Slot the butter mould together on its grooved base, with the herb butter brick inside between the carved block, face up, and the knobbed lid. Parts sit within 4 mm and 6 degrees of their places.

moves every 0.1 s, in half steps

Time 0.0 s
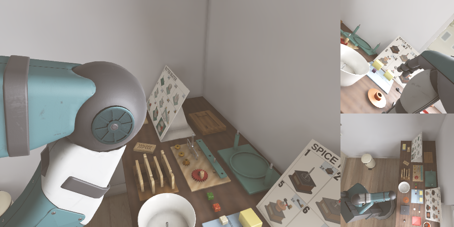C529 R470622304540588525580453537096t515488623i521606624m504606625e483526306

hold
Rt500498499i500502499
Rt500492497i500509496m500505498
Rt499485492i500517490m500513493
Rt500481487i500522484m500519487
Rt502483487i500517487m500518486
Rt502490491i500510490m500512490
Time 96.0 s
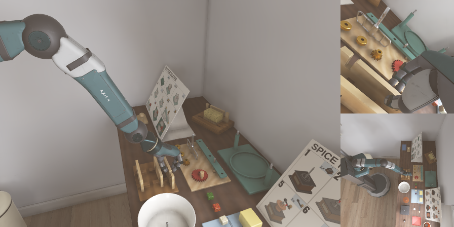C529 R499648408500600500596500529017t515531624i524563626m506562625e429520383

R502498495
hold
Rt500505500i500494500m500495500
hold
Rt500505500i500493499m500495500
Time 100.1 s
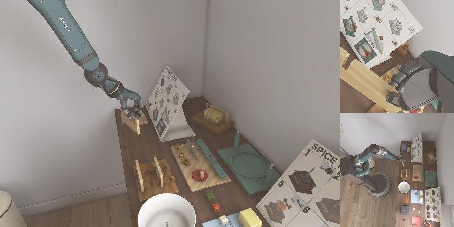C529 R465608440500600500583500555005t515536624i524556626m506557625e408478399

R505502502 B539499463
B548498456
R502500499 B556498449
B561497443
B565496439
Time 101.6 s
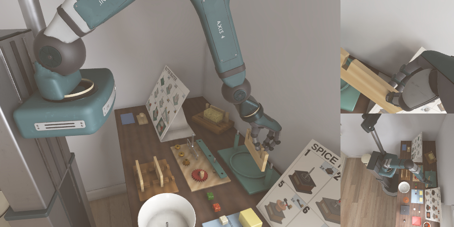C529 R575609388500600499600500500005t515536624i524556626m506557625e504478385

B514499488
R497496504
R496496502
hold
hold
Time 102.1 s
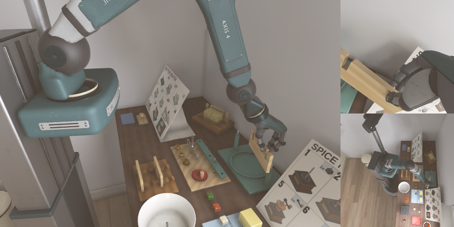C529 R577608387500600499600500500005t515536624i524556626m506557625e507478384

hold
hold
hold
hold
hold
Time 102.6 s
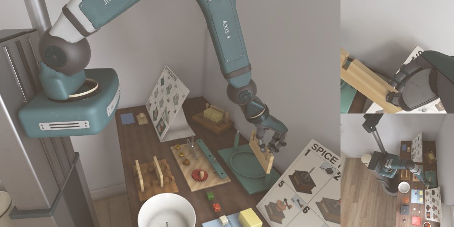C529 R577608387500600499600500499005t515536624i524556626m506557625e507478384

R498496537500492500500 B500500500
R493490575500484500500
R491488601499478498500
R491490610499476498500
R491492615500476500500
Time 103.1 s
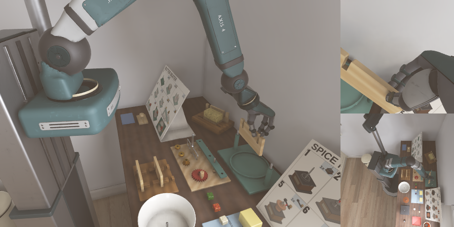C529 R575606408501600499599499516005t515536624i524556626m506557625e505476393

R492494616500476500500
R491496619501476497500
R491496619501476497500
R488498618502476499500
R490498617502478499500
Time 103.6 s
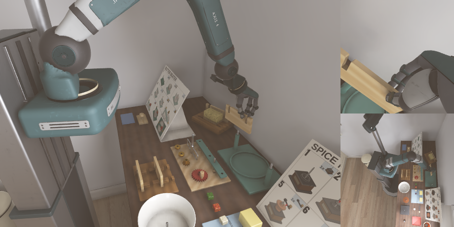C529 R573605438502600499593498537005t515536624i524556626m506557625e503478407

R490502617502478499500
R490508617502478499500
R489520615500480500500
R490532613502480499500
R489546606501482497500
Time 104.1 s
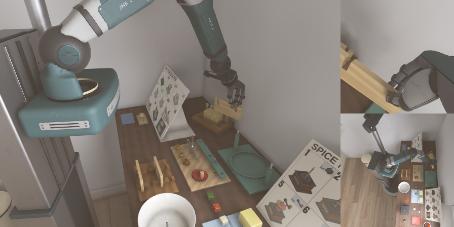C529 R571610468503600499584498554005t515536624i524556626m506557625e503486422

R490556599501484497500
R491566592502486499500
R491572585502486499500
R491568572501488497500
R493556557502492499500
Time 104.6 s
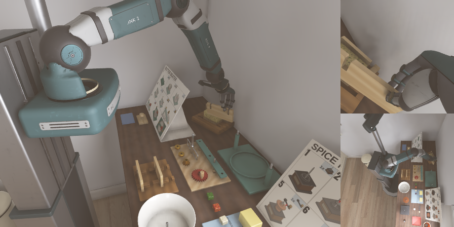C529 R569628489504600499577497564005t515536624i524556626m506557625e504505434

R497530533502496499500
R497510513
hold
R499500498502500499500
R500500500
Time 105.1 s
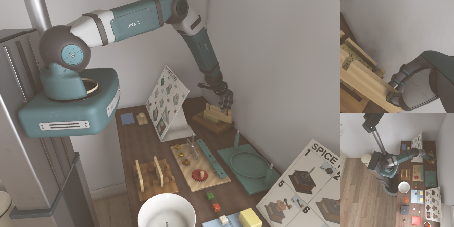C529 R569630492505600500576496565005t515536624i524556626m506557625e504510437

hold
R498502501
R491522505504502500500
R485540510506504499500
R478542518509502500500
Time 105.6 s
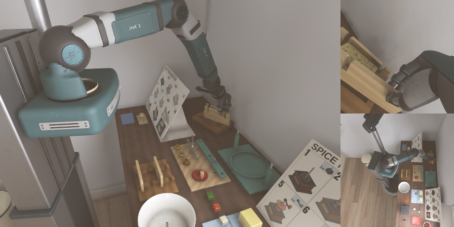C529 R567636494505600503577494564005t515536624i524556626m506557625e504513438

R473530527509500500500
R472522532509500500500
R473518531509500500500
R478514527507500501500
R482508522504500500500
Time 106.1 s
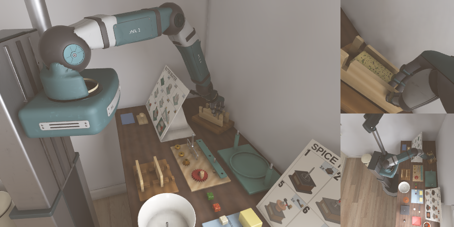C529 R561641502505599510577490563005t515536624i524556626m506557625e502519442

R489504514504500500500
hold
hold
hold
R498502501
R498506501
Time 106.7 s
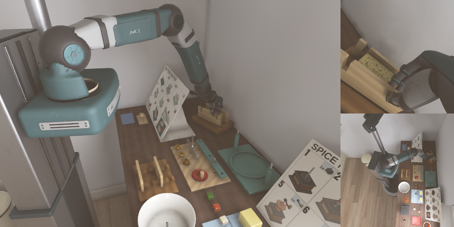C529 R560642503505599511577489563005t515536624i524556626m506557625e501520443

R497506499
R496504496
R495502498
R496502504
R496502506500498500500
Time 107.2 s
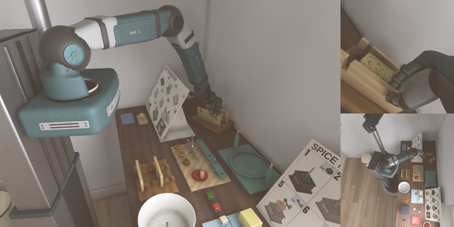C529 R559643503505599511577489563005t515536624i524556626m506557625e501521443

R497502504
R498506501
R500508500
R500506500
hold
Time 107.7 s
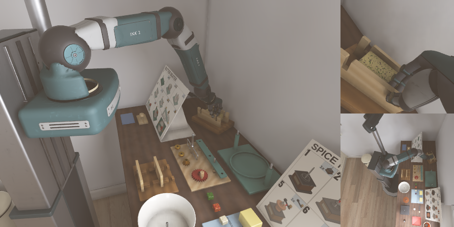C529 R559644503505599511577489563005t514536624i524556625m506557625e501522443

hold
R498502501t501511497i499494498m500496499
Rt500504499i500498499m500498499
Rt500499500i500501500m500501500
Rt500498500i500503500m500503500
hold
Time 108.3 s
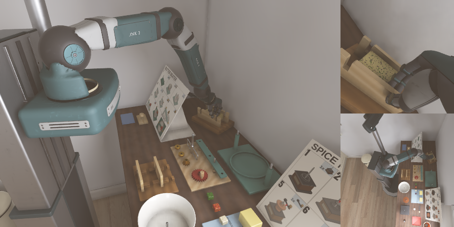C529 R559645503505599511577489563009t513534624i524558625m506559625e501522443

hold
R500498500
R500496500
R500492500t501500500i500501500
R503492501
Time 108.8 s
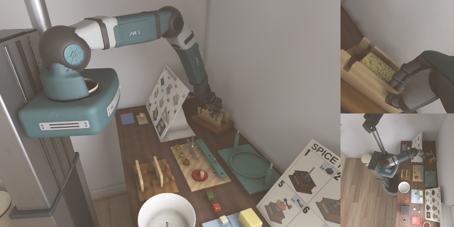C529 R559643503505599511577489563010t514534624i524560625m506560625e501521443

R505492502t501497500i500503500m500503500
R504480503i500503500
R501466502
R500472500
hold
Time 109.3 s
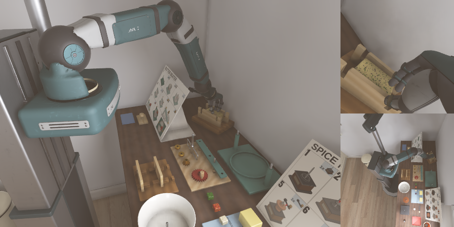C529 R559638504505599511577489563016t515531624i524563625m506563625e500517443

R502500499498500501500
hold
hold
R497462499
R500424500
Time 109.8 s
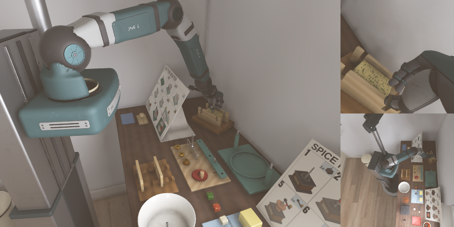C529 R560633504505599511577489563016t515531624i524563626m506563625e500514443

R500396500
R500388500
R500384500
R501386497t500498500i500502500m500502500
R503394480496500500500
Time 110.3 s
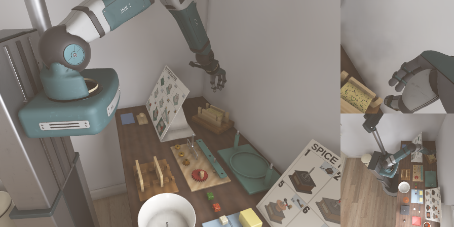C529 R560604503505599511577489563018t515530624i524564625m506564625e495491437

R506408459491498500500i500501500
R511448429486496498500
R515494410482496500500
R515546419483498502500
R512582440487498502500
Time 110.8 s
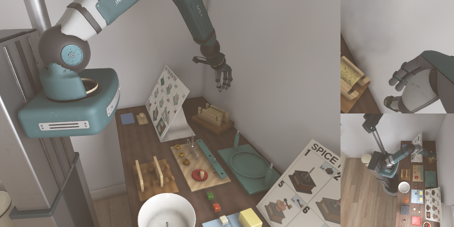C529 R562601484505600498575497566020t515529624i524564625m506565625e494481429

R509606460491498500500
R506610472
R504596478497500499500
R503576480497500499500
R504544489
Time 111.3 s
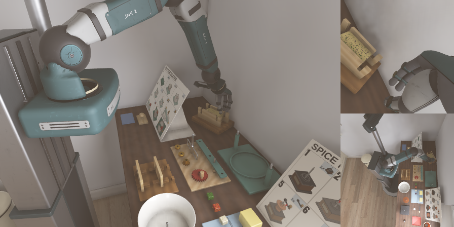C529 R564625478505600494575500567020t515529624i524564625m506565625e503497431

R501516497
hold
hold
hold
hold
B495500499
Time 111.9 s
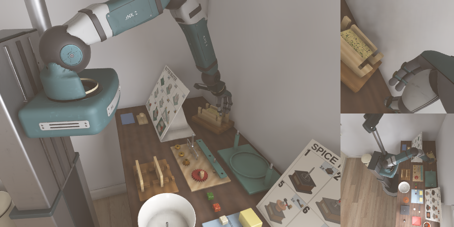C529 R564626478506600494575500567020t515529624i524564625m506565625e504499432

B486500496
B475500493
R495496498 B465500489
B456501487
B448501484
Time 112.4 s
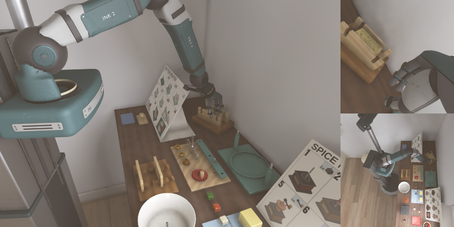C529 R550626472505600494577500564020t515529624i524564625m506565625e490498429

B441501484
B436501483
B433501482
B431501481
B430501481
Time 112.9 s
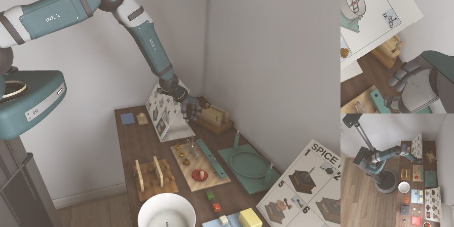C529 R520626463505600494581500559020t515529624i524564625m506565625e459498423

B432501481
B435501482
B439501483
B446501485
B453501487
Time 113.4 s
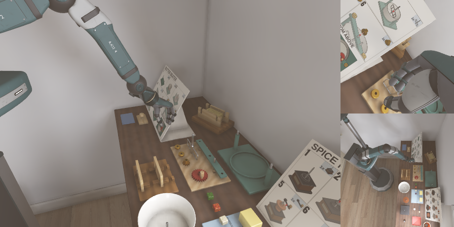C529 R490626455505600493585500553020t515529624i524564625m506565625e424498419

B462501490
B471501493
B481500496
hold
hold
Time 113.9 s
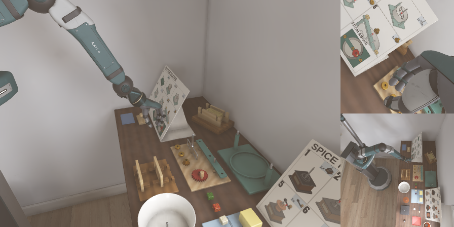C529 R483626453505600493585499552020t515529624i524564625m506565625e416498419

hold
hold
hold
hold
hold
